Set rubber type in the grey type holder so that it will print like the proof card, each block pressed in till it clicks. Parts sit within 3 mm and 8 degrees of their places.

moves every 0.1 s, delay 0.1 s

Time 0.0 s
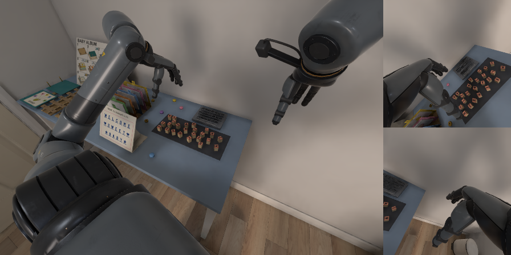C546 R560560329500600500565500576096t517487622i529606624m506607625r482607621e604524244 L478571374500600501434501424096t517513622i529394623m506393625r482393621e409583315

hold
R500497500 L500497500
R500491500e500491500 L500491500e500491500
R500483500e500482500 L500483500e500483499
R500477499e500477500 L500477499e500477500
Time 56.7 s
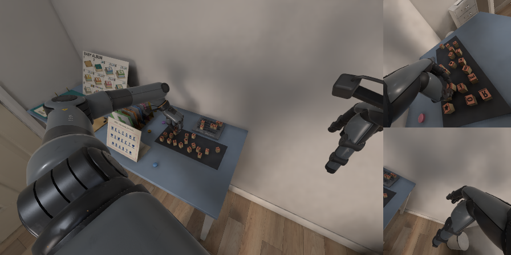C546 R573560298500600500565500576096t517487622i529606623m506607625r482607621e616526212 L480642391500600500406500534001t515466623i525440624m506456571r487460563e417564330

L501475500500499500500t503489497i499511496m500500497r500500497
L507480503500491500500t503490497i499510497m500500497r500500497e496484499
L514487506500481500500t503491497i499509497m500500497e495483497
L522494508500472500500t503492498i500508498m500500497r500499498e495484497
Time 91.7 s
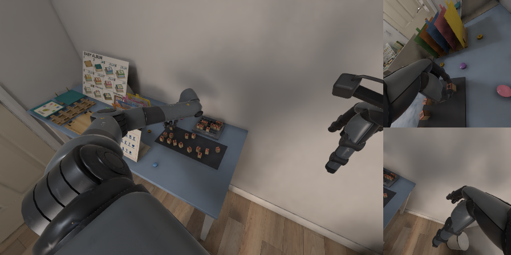C546 R573560298500600500565500576096t517487622i529606623m506607625r482607621e616526212 L472643399500600500600500505001t515466622i525442624m506456572r487460564e435580336

L501475499500502500500t506479492i498521491m500500497r500500497
L506480499500510500500t507481493i498519492m500500497r500500497e493487502
L512487498500520500500t507483495i498517493m500500497r500500497e491486501
L518494498499529500500t507486496i499515494m500500497
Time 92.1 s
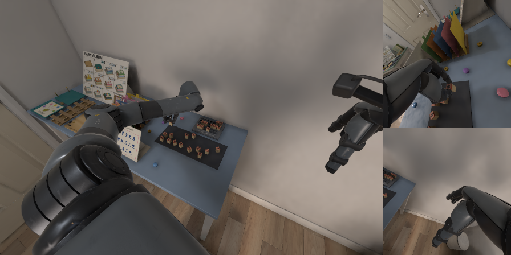C546 R573560298500600500565500576096t517487622i529606623m506607625r482607621e616526213 L474634399500600500600500494000t514466622i525441624m506456569r487460561e432575337

L521498497499536500500t506488497i499513495m500500497r500499497
L523499497500539500500t505489497i499511496m500500497
L523500496500539499500t504489497i499510496
L523501496500539499500t504490497i499509497m500499498r500499499
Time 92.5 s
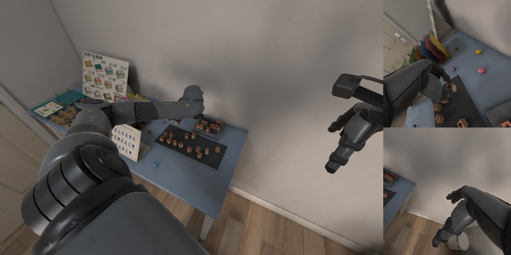C546 R573560298500600500565500576096t517487622i529606623m506607625r482607621e616526213 L484633397499600500583500443002t516467623i525441624m506456565r487459557e427571336

L524500497500539499500e486483496
L524500497500540499500r500499499
L523500497500540499500t502491497
L523500496500539499500
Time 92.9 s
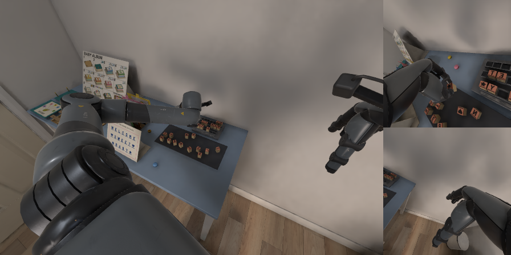C546 R573560298500600500565500576096t517487622i529606623m506607625r482607621e616526213 L494633396499600500537500407003t517467623i525440625m506455563r486458556e422564334

L523500497500540498500
L524500497500540498500t502489497i499511496
L523499497500539499500t502488496i499512495
L523500497499539499500t503487496i499513495
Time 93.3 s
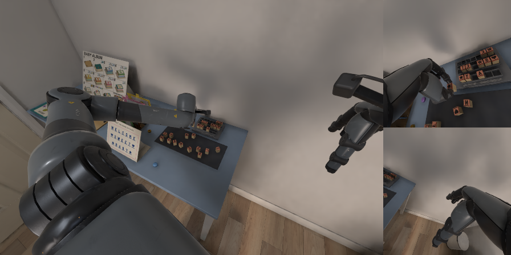C546 R573560298500600500565500576096t517487622i529606623m506607625r482607621e616526213 L505633394499600500477500403003t517467623i525441625m506455563r486457556e419560333

L523499498499539499500t503486496i499514495
L524499498500540498500t503485495i499515494e507491506
L524499499500539498500
L523499499500537499500t503486496
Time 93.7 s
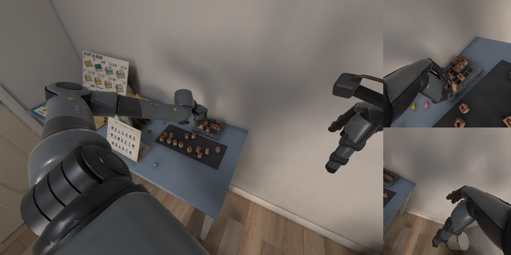C546 R573560298500600500565500576096t517487622i529606623m506607625r482607621e616526213 L515633392499600500426499433002t517467623i525441624m506455563r486457556e422557335

L522499498500536499500i499514495
L522499498500537500500
L523499497500537500500t504487496i499513495
L522500497499534499500t503489497i499512496e528515511
